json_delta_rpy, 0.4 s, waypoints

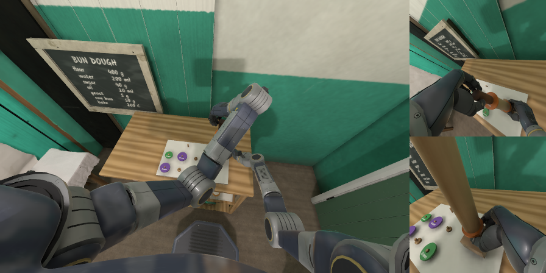R 529 -13 74, -14 73 -67, 98 18 0, 10, tips 15 30 124, 15 66 125, 6 45 63, -10 42 56, -22 42 51. L 533 -7 361, 0 0 -100, -65 -76 0, 21, tips 16 -29 124, 21 -64 125, 4 -65 125, -12 -59 122, -27 -61 109. Base. Head 8 54. Camera 107 8 840, 58 8 -81, 14 -99 0

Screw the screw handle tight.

{"right": {"position": {"x": 0.4, "y": 0.5, "z": -0.5}, "rotation": {"roll": -0.7, "pitch": -0.2, "yaw": -0.1}, "grip": 0.00, "thumb": {"thumb_x": 4.0, "thumb_y": 35.0, "thumb_z": -16.8}, "index": {"index_x": 7.5, "index_y": -37.5, "index_z": -17.8}, "middle": {"middle_x": 0.0, "middle_y": -0.7, "middle_z": 0.8}, "ring": {"ring_x": -0.2, "ring_y": 0.2, "ring_z": -0.1}, "little": {"little_x": 0.3, "little_y": 0.0, "little_z": -0.1}}, "left": {"position": {"x": -2.5, "y": -1.2, "z": -0.4}, "rotation": {"roll": -0.4, "pitch": -0.1, "yaw": -47.2}, "grip": 0.06, "thumb": {"thumb_x": 1.0, "thumb_y": -16.1, "thumb_z": -4.1}, "index": {"index_x": -1.0, "index_y": 10.8, "index_z": -3.0}, "middle": {"middle_x": 0.2, "middle_y": 4.7, "middle_z": -1.5}, "ring": {"ring_x": 0.0, "ring_y": 0.5, "ring_z": 0.0}, "little": {"little_x": 0.0, "little_y": 0.5, "little_z": 0.0}}, "base": {"forward": 0.3, "left": -0.3, "turn_left": 0.1}, "head": {"pan": -0.6, "tilt": 0.3}}
